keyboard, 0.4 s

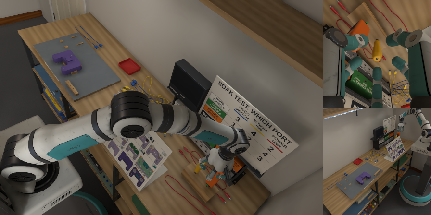R 374 900 405, 0 100 0, -66 0 76, 54, tips 0 -35 146, 34 -11 146, 21 28 146, -21 29 146, -34 -11 146. Base. Camera 1983, 13 78 62, 99 -17 0

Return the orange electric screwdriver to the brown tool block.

> a29 r3 s4 x1
